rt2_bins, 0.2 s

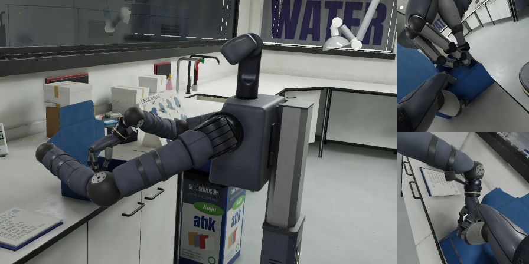R 501 158 115, 5 4 -100, 78 62 7, 0, tips 15 39 125, 21 50 125, 4 51 126, -13 51 122, -28 56 110. L 569 165 31, -1 -21 -98, 5 98 -21, 3, tips 16 -41 121, 21 -59 124, 5 -59 122, -12 -57 120, -27 -60 109. Base. Camera -349 1374 622, 37 -90 -23, -92 -39 6

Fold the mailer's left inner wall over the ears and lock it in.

0 128 131 126 128 128 128 255 128 129 127 128 127 127 128 127 127 128 128 128 128 127 127 128 128 128 128 128 128 255 128 128 128 128 128 128 128 128 128 128 128 128 128 128 128 128 128 128
